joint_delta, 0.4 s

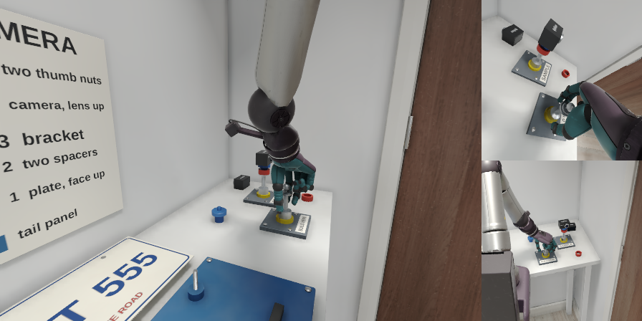R joints -7 46 -20 116 -58 27 138, 432 -177 54, 0 0 -100, 0 -100 0, 44, tips 15 17 124, 24 76 125, 6 76 125, -10 40 65, -22 40 59. Torso joints 771. Base. Camera 241 272 259, 56 -80 -22, -82 -58 1

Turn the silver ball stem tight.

R438548417522379386580501t500500500i500500500m500500500r500500500l500500500 B500500500
